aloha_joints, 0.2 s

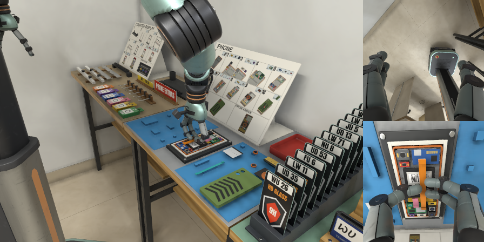R joints -32 38 95 37 -62 -39, 232 -433 806, 0 1 -100, 74 67 1, 4, tips 0 -11 129, 12 10 131, -12 10 130. L joints 14 20 102 21 -115 95, 469 332 1028, 0 0 -100, 0 -100 0, 126, tips 0 75 145, 12 -74 147, -12 -74 147. Torso joints 890. Base. Camera -541 -486 1283, 88 11 -46, 12 -99 0
[0.239, 0.343, 1.787, 0.371, -2.012, 1.651, 1.00, 0.000, 0.075, 0.145, 0.012, -0.074, 0.147, -0.012, -0.074, 0.147, -0.558, 0.661, 1.664, 0.639, -1.083, -0.673, 0.03, 0.000, -0.011, 0.129, 0.012, 0.010, 0.131, -0.012, 0.010, 0.130, 0.890, 0.000, 0.000, 0.000]

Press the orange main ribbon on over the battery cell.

[0.238, 0.344, 1.787, 0.372, -2.012, 1.651, 1.00, 0.000, 0.075, 0.145, 0.012, -0.074, 0.147, -0.012, -0.074, 0.147, -0.552, 0.646, 1.652, 0.626, -1.079, -0.688, 0.00, 0.000, -0.010, 0.129, 0.012, 0.008, 0.129, -0.012, 0.008, 0.129, 0.890, 0.000, 0.000, 0.000]
